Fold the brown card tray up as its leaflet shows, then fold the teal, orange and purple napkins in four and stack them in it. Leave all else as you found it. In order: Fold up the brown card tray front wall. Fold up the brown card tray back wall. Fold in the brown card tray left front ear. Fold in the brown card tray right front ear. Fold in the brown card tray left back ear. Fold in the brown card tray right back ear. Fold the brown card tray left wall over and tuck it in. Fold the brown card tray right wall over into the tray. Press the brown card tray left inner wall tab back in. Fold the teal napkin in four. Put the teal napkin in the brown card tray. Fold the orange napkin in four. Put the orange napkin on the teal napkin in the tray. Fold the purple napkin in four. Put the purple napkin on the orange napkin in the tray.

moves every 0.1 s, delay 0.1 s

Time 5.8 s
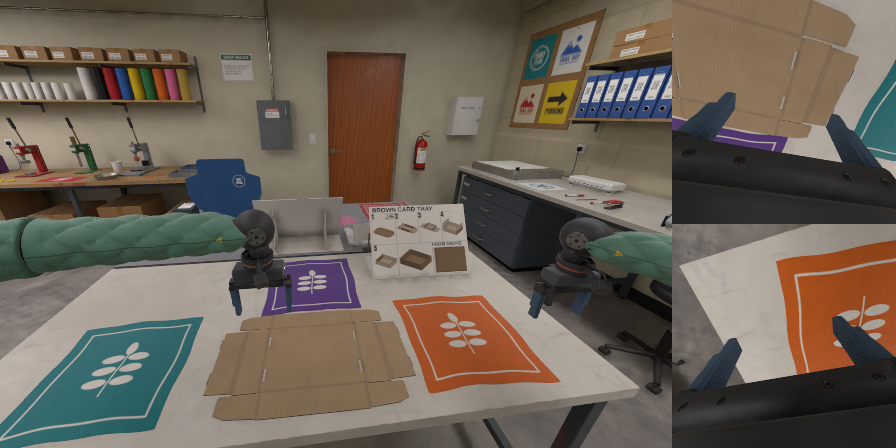C523 R640619381500600500401500490110e690559264 L456612378500600500401500490110e344546320 E494522

E514551
E521575
E523582
E518565
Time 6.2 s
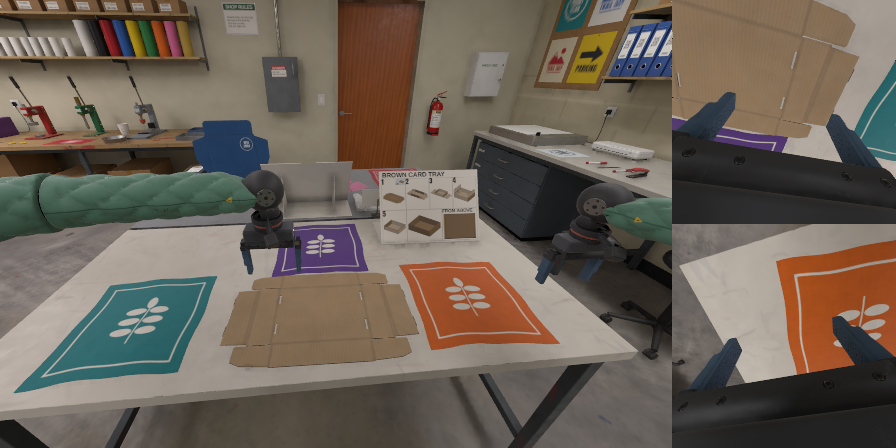C535 R649614374500600500400500496110e692555254 L465607382500600500400500496110e350542330 E497535

hold
hold
hold
hold
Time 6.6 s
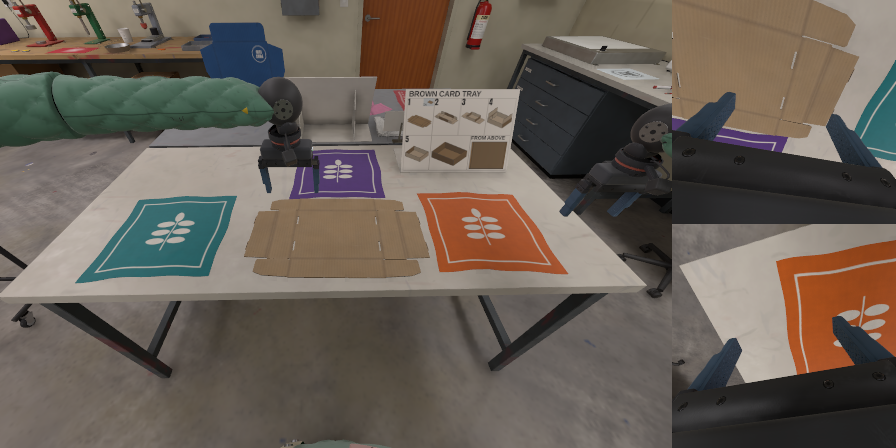C545 R656611368500600500400500501110e693551246 L472604385500600500400500501110e355538339 E500545

hold
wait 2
R488499498500503500500 L501499501500497500500
R477499497500507500500 L503500503500493500500
R470500497500509500500 L503502504500491500500
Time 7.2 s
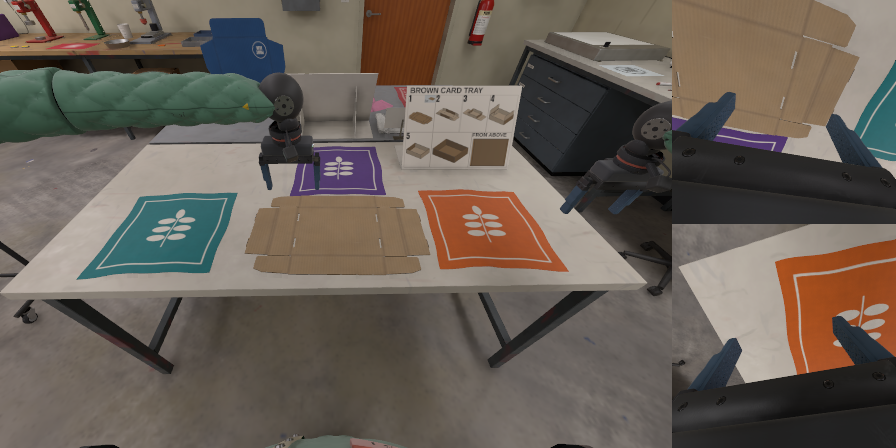C545 R655611367500600500400500503110e693551246 L473604385500600500400500499110e355538340 E500545

R467500497500509500497 L503503505500491500497
R463500497500510500500 L504502507500490500500
R461500496500511500496 L504502507500489500496
R458500496500512500500 L505503507501488500500
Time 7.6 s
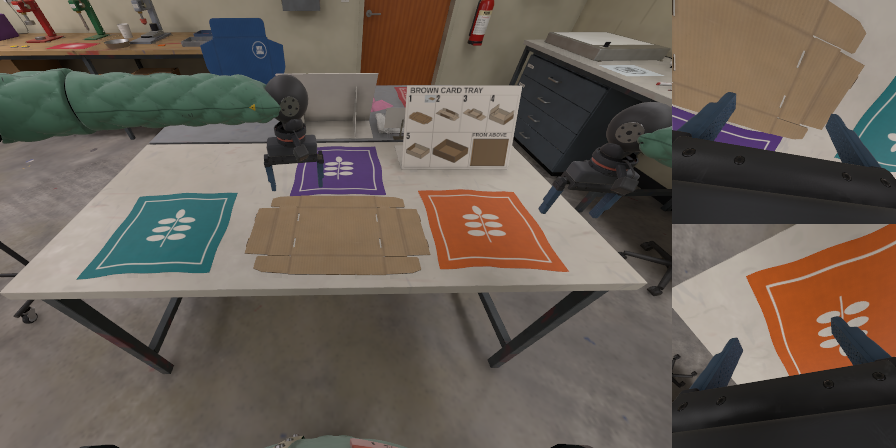C546 R641612367500600500401500517107e692549251 L475605388499600499401499485107e358538341 E500545

R456501496500513500500e494488527 L506503507501487500500
R454501495500513500500 L506503508500487500500
R452500495500514500497 L505504508500486499497
R451502496500514501500 L506504508501485499500
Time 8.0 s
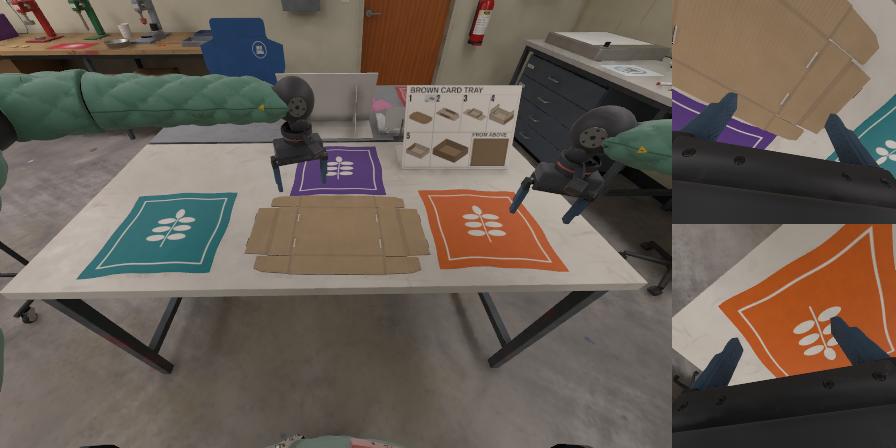C546 R620613365501600500408501538103e690545263 L478607392499600499407499464103e362540344 E500545

R448501496501515501500e489487536 L507504509501485500500
R448501495500515500500 L507504509500485500500
R448501495500515500497 L506504509500485500497
R445502495500516501500 L506505510500484500500
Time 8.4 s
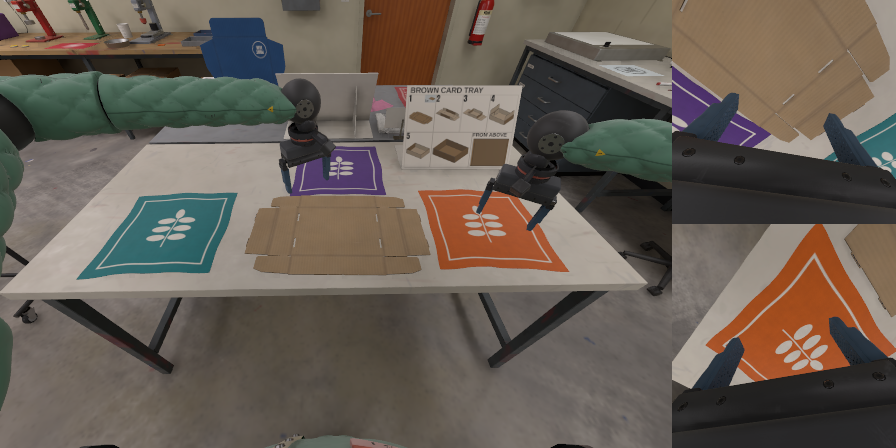C546 R597614364501600500419501558100e685540278 L482610396500600500418500443100e366541347 E500545

R446501495500516501500e479487546 L507504509500484500500e516503509
R445502495500516500500e475486548 L507504509501484500500e514501510
R446502495500516500497e472489549 L507504509501485500497
R445502495500516501500e469490549 L507504510500485499500
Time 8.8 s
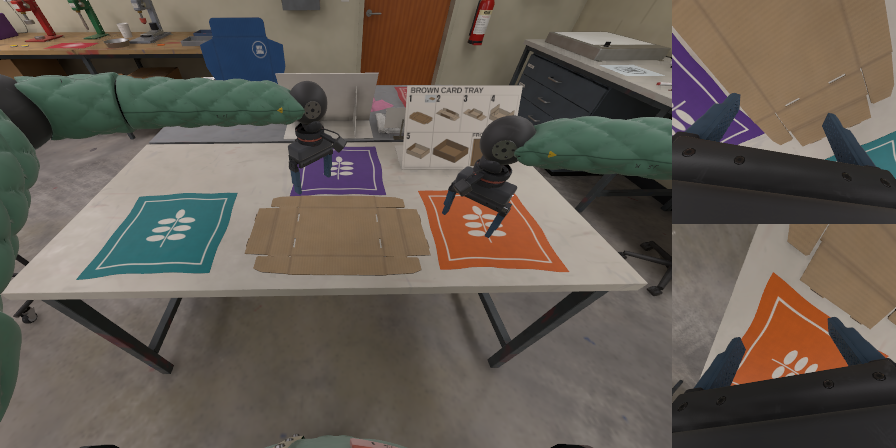C546 R577616362500600500433501574100e678535292 L485612400499600500432499427100e370541349 E500545

R447501496501515501500 L507504510500485499500
R447501495501515500500 L507504509501484500500
R449501495500515500497e464494545 L507504508501485500497
R450501495500515501500e463495542 L506503508500486500500
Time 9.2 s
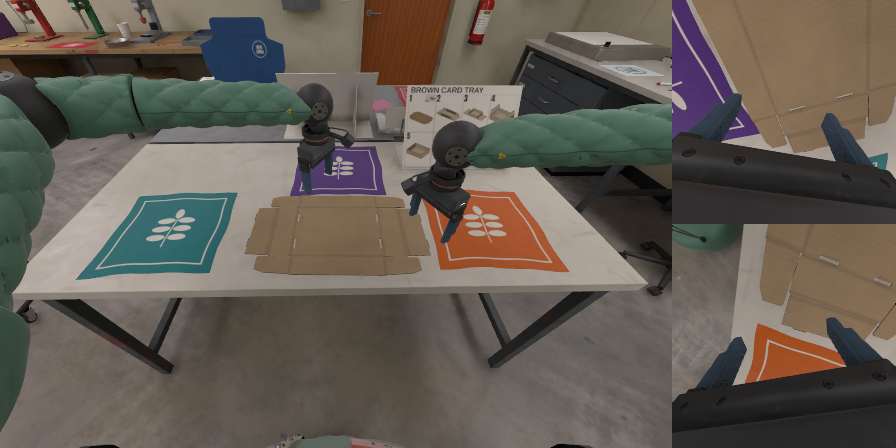C546 R554617361501600500452500588097e665531311 L488615405500600500451500413097e374542351 E500545

R452501495500514501500e462497539 L506503509500486500500
R453501495500513500500e461499538 L506503508500486500500
R456501496500513500500e463499534 L506503507501487500500
R458501496500512500500e462500532 L505503507501488500500
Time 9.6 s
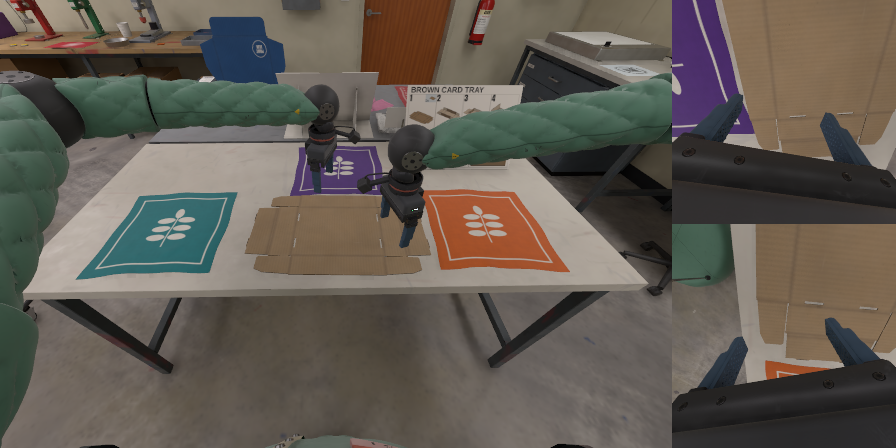C546 R533618359500600500473500596094e649528328 L492617409500600499471499404094e379543354 E500545

R461501496500511500497e465501528 L505503506500489500497
R463501496501511501500e465504525 L505503506500489499500
R466501497501510501496e467505522 L505502505500490500496
R470500497500508500500e471503519 L503501505501492500500
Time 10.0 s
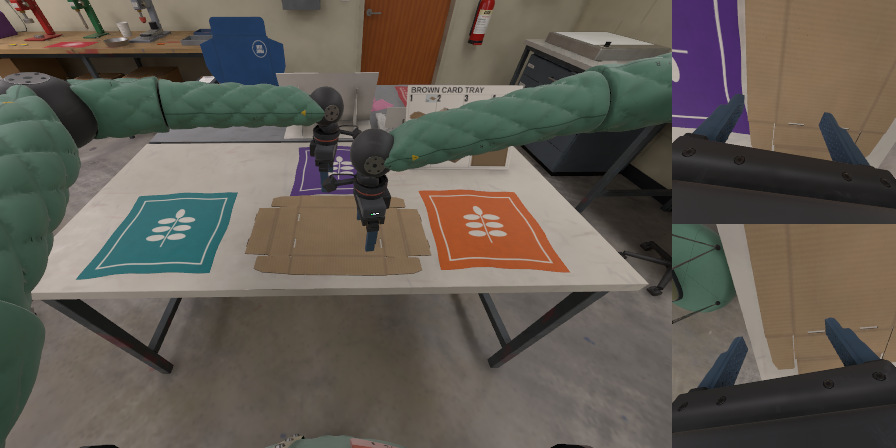C546 R514619358500600500492500600090e631527342 L495619412500600499491499400090e383544355 E500545

R474500497500507500500e475502516 L503501504501493500500
R485499498500505500500 L501500502500496500500
R495499499
hold
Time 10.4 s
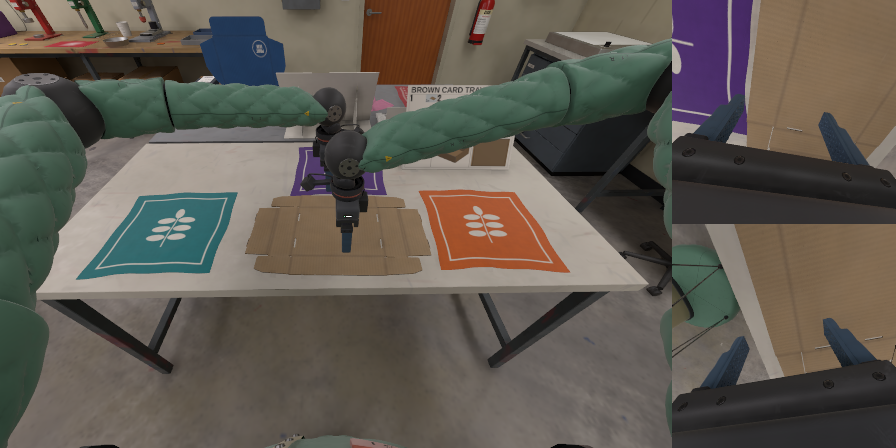C546 R505620357501600500501500600090e624526346 L496620414500600500499500400090e385544356 E500545

hold
hold
hold
R500498499 L500498498
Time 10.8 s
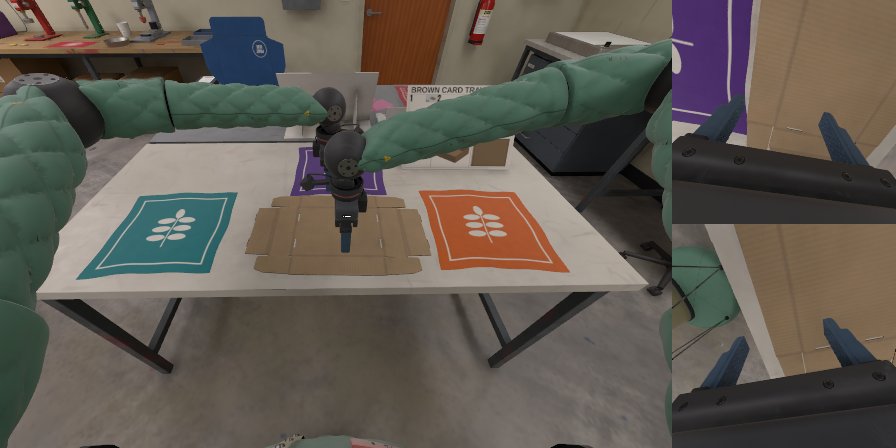C546 R505620358500600500501500600090e624526346 L496620414500600500499500400090e385544356 E500545

R500497498
hold
L500498499
R500499499
L500498499
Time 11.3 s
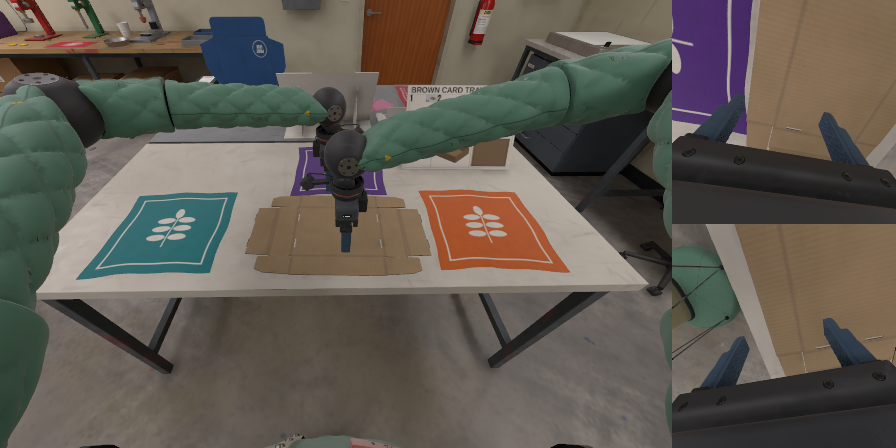C546 R505619357500600500501500600090e624526346 L496620414500600500499500400090e385544356 E500545

R499502499500500500494 L500500500500499500495
R498508499 L500505501
R498514499501500500485 L500510502499500500493
R497517499 L500512504
